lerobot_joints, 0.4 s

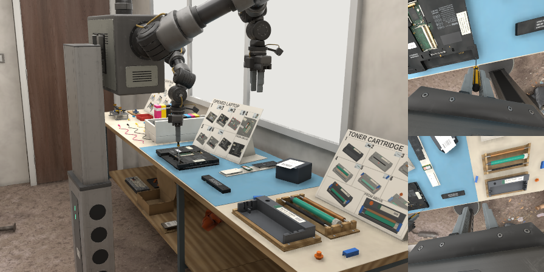R joints 128 40 -124 123 -69 20 -12, 449 -291 1242, 0 0 -100, 0 -100 0, 30. L joints 80 23 -121 123 -65 -26 -22, 348 178 958, 0 0 -100, -47 -88 0, 14. Torso joints 930. Base. Camera -498 -1609 1457, 47 85 -24, 88 -48 0
{"right_j1.pos": 128.2, "right_j2.pos": 40.1, "right_j3.pos": -123.5, "right_j4.pos": 122.9, "right_j5.pos": -68.7, "right_j6.pos": 20.0, "right_j7.pos": -11.7, "right_grip.pos": 27, "left_j1.pos": 80.2, "left_j2.pos": 22.6, "left_j3.pos": -120.6, "left_j4.pos": 122.9, "left_j5.pos": -64.6, "left_j6.pos": -25.9, "left_j7.pos": -21.5, "left_grip.pos": 12, "t1.pos": 930.5, "forward.pos": 0.0, "left.pos": 0.0, "turn_left.pos": 0.0}

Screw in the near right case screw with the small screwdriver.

{"right_j1.pos": 128.1, "right_j2.pos": 40.1, "right_j3.pos": -123.6, "right_j4.pos": 122.9, "right_j5.pos": -68.6, "right_j6.pos": 19.8, "right_j7.pos": -11.7, "right_grip.pos": 27, "left_j1.pos": 78.1, "left_j2.pos": 23.1, "left_j3.pos": -117.5, "left_j4.pos": 122.5, "left_j5.pos": -67.6, "left_j6.pos": -26.4, "left_j7.pos": 32.9, "left_grip.pos": 0, "t1.pos": 931.3, "forward.pos": 0.0, "left.pos": 0.0, "turn_left.pos": 0.0}
